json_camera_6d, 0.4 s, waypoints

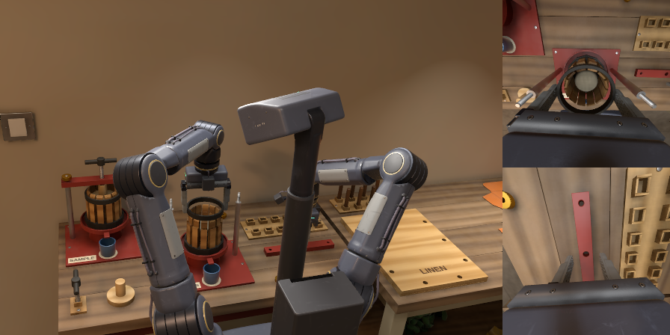R 154 216 1647, -8 88 46, -29 -46 84, 50. L -130 111 1498, -7 88 46, 97 -5 23, 105. Base. Camera 988, 7 -88 -46
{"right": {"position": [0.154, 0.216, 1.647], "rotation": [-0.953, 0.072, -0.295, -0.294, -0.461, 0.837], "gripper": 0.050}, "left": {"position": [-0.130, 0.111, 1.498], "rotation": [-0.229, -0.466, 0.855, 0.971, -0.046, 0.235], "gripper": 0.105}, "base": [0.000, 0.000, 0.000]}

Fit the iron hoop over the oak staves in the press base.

{"right": {"position": [0.154, 0.216, 1.648], "rotation": [-0.953, 0.072, -0.295, -0.294, -0.461, 0.837], "gripper": 0.050}, "left": {"position": [-0.132, 0.128, 1.508], "rotation": [-0.229, -0.465, 0.855, 0.971, -0.045, 0.235], "gripper": 0.090}, "base": [0.000, 0.000, 0.000]}
